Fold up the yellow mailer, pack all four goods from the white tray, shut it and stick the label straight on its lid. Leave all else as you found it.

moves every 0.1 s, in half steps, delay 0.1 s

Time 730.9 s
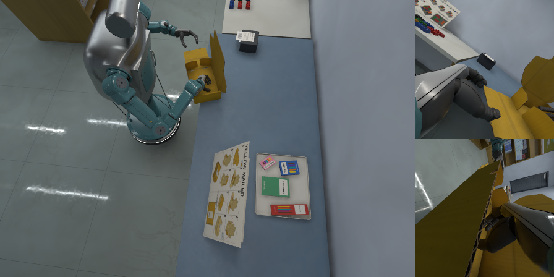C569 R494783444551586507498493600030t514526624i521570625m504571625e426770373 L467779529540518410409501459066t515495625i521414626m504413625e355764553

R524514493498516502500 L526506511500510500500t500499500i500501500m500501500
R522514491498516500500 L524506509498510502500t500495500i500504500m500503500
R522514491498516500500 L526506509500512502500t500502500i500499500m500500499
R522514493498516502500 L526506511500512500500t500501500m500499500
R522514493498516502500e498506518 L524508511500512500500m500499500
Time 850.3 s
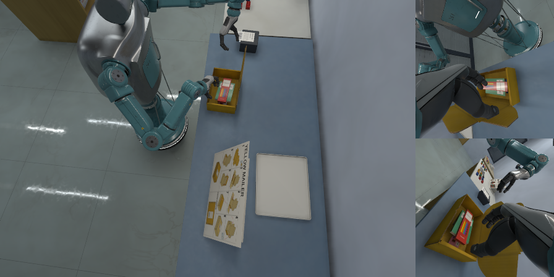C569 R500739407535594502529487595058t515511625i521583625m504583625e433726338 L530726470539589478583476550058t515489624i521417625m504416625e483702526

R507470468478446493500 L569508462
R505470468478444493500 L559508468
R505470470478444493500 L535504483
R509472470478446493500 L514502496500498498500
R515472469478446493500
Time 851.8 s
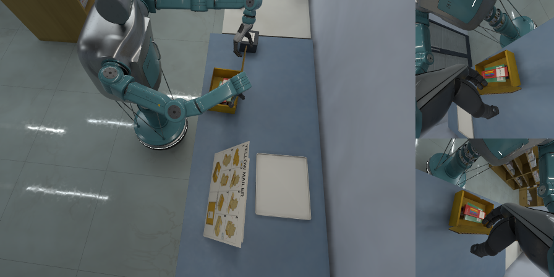C569 R530727395544590506442524578058t515511625i521583625m504583625e462700360 L544727462540589478584475549058t515489624i521417625m504416625e485693510

hold
hold
hold
R500524500502502500500 L502526500
R500548502502504500500 L502550500
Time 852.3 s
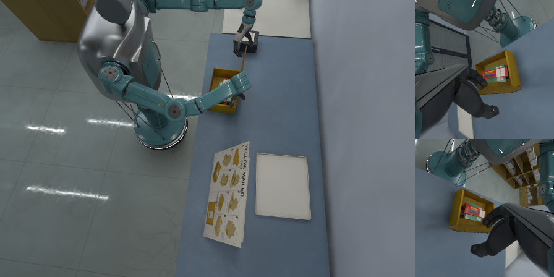C569 R530729395545589505443524578058t515511625i521583625m504583625e461701360 L544729462540589478584475549058t515489624i521417625m504416625e485694510

R502560502502506500500 L502562500498496502500
R502556502504508500500 L502554500496490504500
R500534504510520502500 L498532498490478506500
R498508504516532501500 L496508494484468507500
R496496506518536501500 L494496496482462509500
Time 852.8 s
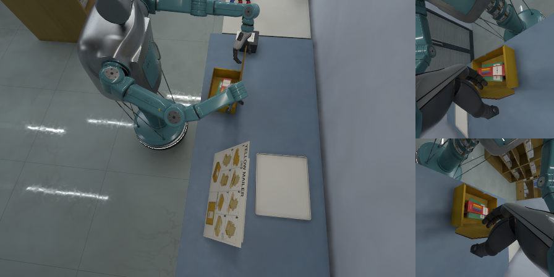C569 R530739396545589505455518588058t515511625i521583625m504583625e458710357 L544740462540589478576482562058t515489624i521417625m504416625e484703514

R494494508520538501500 L492492496482462511500
R494494506520538503500 L492492496482462511500e487530544
R494494506520538503500 L492494496482462509500
R492494506520538501500 L490494498482462509500
R490494506520538501500 L488494498482462511500
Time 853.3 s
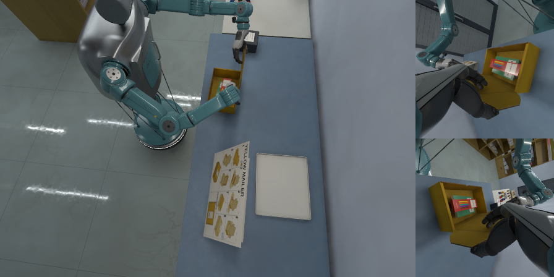C569 R529738397545589505488501599058t514510625i521583625m504584626e451717351 L541738461540589478551499586058t514490624i521417625m504416625e480712526

R488492508520538501500t501500500 L488494496482460511500m500501500
R490492510520538501500e467520477 L488494494482460511500
R490494512520538501500 L486492494480460509500m499501500
R490494514520540501500 L486494492480460509500
R490494514520540501500t503501500 L486494488482460509500t503499501m498501500
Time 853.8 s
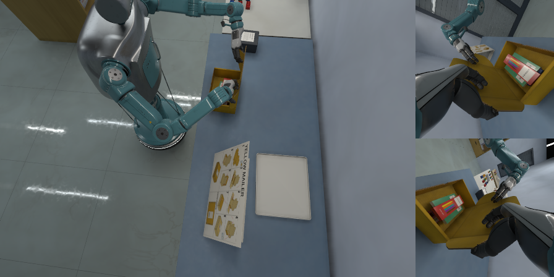C569 R526736400545589505523483596058t513510624i521583625m505583625e443723346 L538736459540589478517517597058t513490624i521417625m505417625e474721534

R493494516520540501500 L486494486482460511500m498500500
R493494524520538501500 L485494480482462511500t504499500
R495494532520538501500t503501500m499501500 L483496475482462509500m499498500
R495498542516530497500m499502500 L479498465484468503500
R495500542510520496500t504502500 L477500463488480498500t504498500m499497500
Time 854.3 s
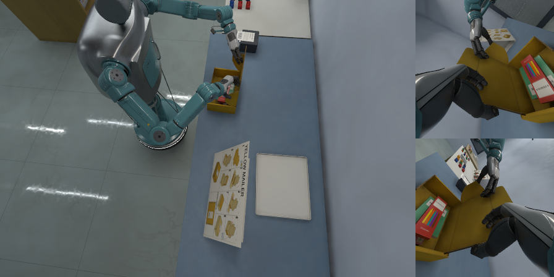C569 R525735406545589505551470581058t514509624i521583625m504582625e439728346 L534735455540589478485530594058t514491624i521417625m504419625e470726537

R498502510500500500500 L494502490500500500500t504497500m499497500
R501502470490482504500t504503500m500503500 L515504526510518502500t504496500m500498500
R505504458482464503500 L521504537518534495500
R503508466478454501500t501503500m501500500 L517506531522546489500m501500501
R503508472474450499500 L513508524522552489500
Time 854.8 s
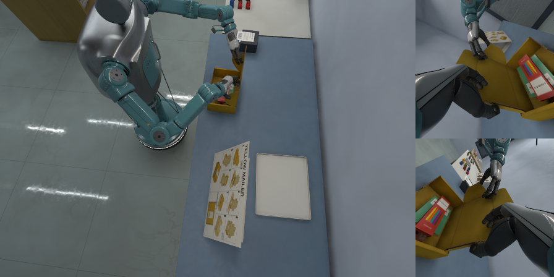C569 R525735403545589505536477591058t517511624i521583625m504585625e440725345 L536735458540589478502523597058t518489624i521417625m503416625e472723537

R503502476476452497500t500502500 L511502520522550489500t500498500m501501500
R501472484484466499500t498499500m500499500 L507472516516534491500t498501500
R498442490492484500500 L504440512506516498500
R495430482504500506500 L503430518496498508500t498502500
R495440470518514513500t499499500 L507440528489486518500
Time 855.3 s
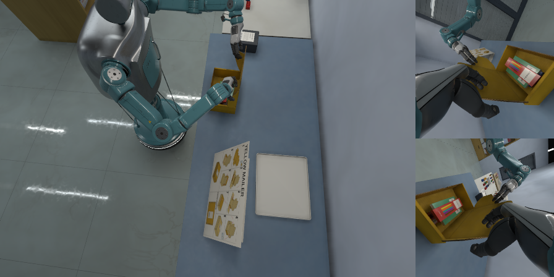C569 R524726398544590507512487598057t516511624i521583625m504584625e446716344 L537726462537590477527514595057t516489624i521417625m504417625e477714534

R494464454531524521500 L511462544483476531500
R492484446537528525500 L516484554477472539500t499500500
R494494446539530527500 L516494552473470541500
R497496456539532529500 L513496542473468541500
R501494468539532529500 L513494528475468541500
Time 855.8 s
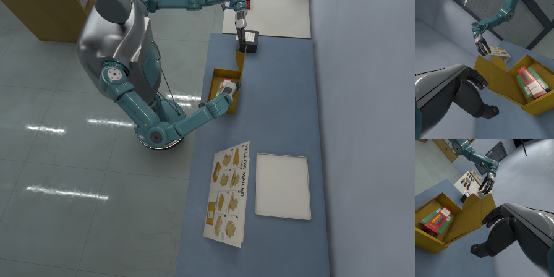C569 R522721386527592527541463583058t515510624i521583625m504583625e440717339 L540721473514592464494537593058t515490624i521417625m504417625e475713539

R503492482541532527500 L511492516475468541500
R506492494541532527500 L508494502475470541500
R508492504539530529500 L508492494473468541500e490514510
R510492510539530529500 L506492488473468541500
R510492512539532527500 L504492488475470541500
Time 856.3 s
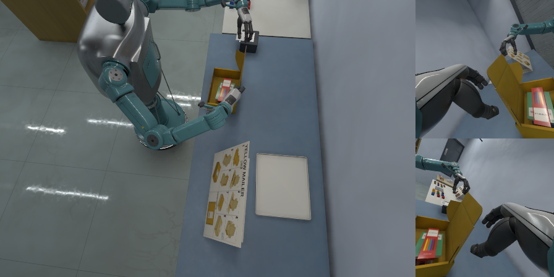C569 R523719386516584551570453555058t515510624i521583625m504583625e437720338 L541718474495584446457547577058t515490624i521417625m504417625e474716541

R508492510539532527500 L504492488473470541500
R508492508541532527500 L504492488473468541500
R508492510541530527500 L504492488473468541500
R508492512539530527500 L504492488475468541500
R506494510539532527500 L504494488475468541500
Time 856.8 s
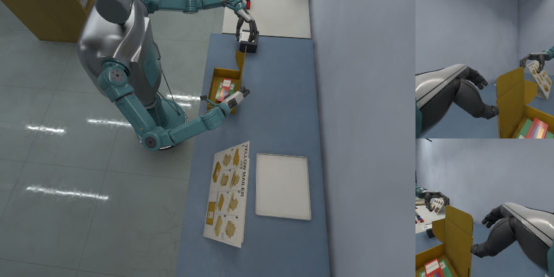C569 R526715390516563576592463511058t515510624i521583625m504583625e432726338 L542715469485563423419537546058t515490624i521417625m504417625e469722544

R506494510541532527500 L502494488473468541500
R506492512541532529500 L502492488473470541500
R506492512541532529500 L502492486473470541500
R506494512539530527500 L502494486475470539500
R504494510535526523500 L500494488477472535500
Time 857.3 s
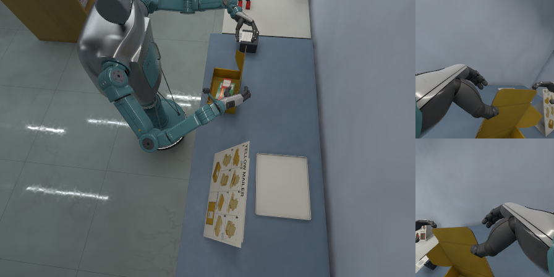C569 R528713393526540588597487477058t515510624i521583625m504583625e429729338 L542713465489540409402513517058t515490624i521417625m504417625e466725546

R502496508522516513500 L500494492485484523500
R502498504508506506500 L500498498494494508500
hold
hold
hold
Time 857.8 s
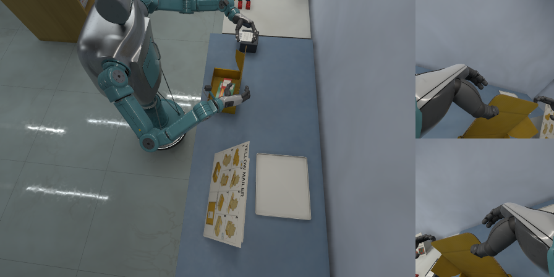C569 R529712394531531590594499467058t515510624i521583625m504583625e428731339 L543712464494531405400501506058t515490624i521417625m504417625e464726548

R502502504500500502500t500505500i500495500m500495500 L498502492500500502500t500495500i500505500m500505500
R504504510502502504500 L498504486500498504500
R504506514t500505500i500495500m500495500 L497506482500498504500t500495500i500505500m500505500e506496496
R505506518t500504500i500495500m500495500 L497506480t500496500i500505500m500505500
R507506518t500504500i500495500m500495500 L499506480t500496500i500505500m500505500
R507506520t499504500i500495500m500495500 L499506480t500496500i500505500m500505500
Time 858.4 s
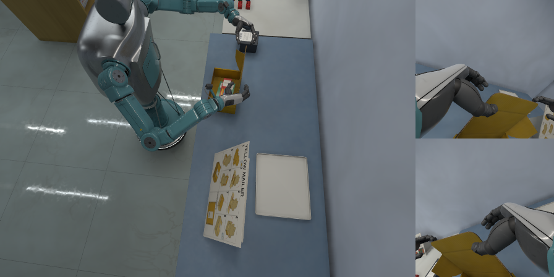C569 R530713397532531590594501467045t516516624i521576625m504576625e430732341 L542713460495531405400499505045t515484624i521424626m504424625e465726546

R507508518t499504500i500495500m500495500 L499506482t500496500i500506500m500505500
R507506518t500504500i500495500m500495500 L499506480t500496500i500506500m500505500
R507506518t500504500i500496500m500495500 L497508480t500496500i500506500m500505500
R507508518t500504500i500496500m500495500 L499508480t500496500i500506500m500505500
R507508518t500504500i500496500m500495500 L499508482t500496500i500506500m500505500
